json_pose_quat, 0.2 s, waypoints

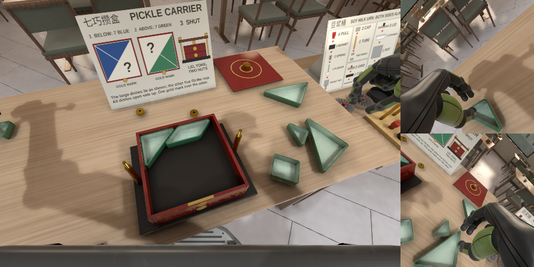R 368 -361 221, -1 0 -100, 91 41 -1, 18, tips 15 30 125, 24 63 126, 7 63 125, -10 40 66, -21 39 60. L 466 681 62, -3 -1 -100, -96 -28 3, 18, tips 15 -30 124, 24 -63 125, 7 -64 125, -10 -40 66, -22 -40 59. Base. Head 0 55. Camera 92 1 498, 57 0 -82, 0 -100 0
{"right": {"position": [0.368, -0.361, 0.221], "rotation": [0.004, -0.541, -0.841, 0.001], "gripper": 0.018, "thumb": [0.015, 0.030, 0.125], "index": [0.024, 0.063, 0.126], "middle": [0.007, 0.063, 0.125], "ring": [-0.010, 0.040, 0.066], "little": [-0.021, 0.039, 0.060]}, "left": {"position": [0.466, 0.681, 0.062], "rotation": [0.012, 0.799, -0.601, -0.010], "gripper": 0.018, "thumb": [0.015, -0.030, 0.124], "index": [0.024, -0.063, 0.125], "middle": [0.007, -0.064, 0.125], "ring": [-0.010, -0.040, 0.066], "little": [-0.022, -0.040, 0.059]}, "base": [0.000, 0.000, 0.000], "head": [0.000, 0.961]}

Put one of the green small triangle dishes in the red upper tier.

{"right": {"position": [0.369, -0.368, 0.220], "rotation": [0.002, -0.558, -0.830, 0.005], "thumb": [0.015, 0.031, 0.125], "index": [0.024, 0.064, 0.126]}, "left": {"thumb": [0.015, -0.030, 0.125], "ring": [-0.010, -0.040, 0.065], "little": [-0.021, -0.039, 0.059]}}
